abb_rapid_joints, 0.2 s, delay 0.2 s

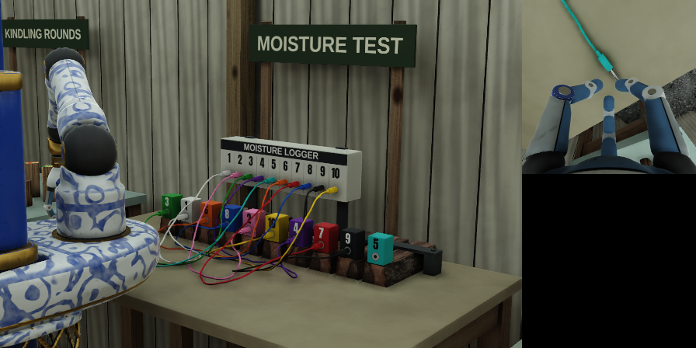R joints -63 57 -5 73 5 51 -52, 346 496 853, 0 -1 -100, -34 94 -1, 22, tips 0 -19 147, 16 10 147, -17 10 147. Torso joints 565. Base. Camera -895 -1265 1364, 75 64 -18, 65 -76 1
MoveAbsJ [-63.1,56.6,-5.0,72.7,4.7,51.4,-52.3], vmax, fine, tool0;
g_MoveTo 22.2;
Set_thumb [0.0,-18.9,146.7];
Set_index [16.3,10.0,146.5];
Set_middle [-16.7,9.5,146.7];
Set_torso [565.1];
Set_base [0.0,0.0,0.0];

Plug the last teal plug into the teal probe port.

MoveAbsJ [-62.3,55.1,-4.5,80.5,4.5,45.1,-53.3], vmax, fine, tool0;
g_MoveTo 22.6;
Set_thumb [0.0,-19.2,146.6];
Set_index [16.7,10.0,146.5];
Set_middle [-16.5,9.3,146.9];
Set_base [0.2,0.0,0.0];
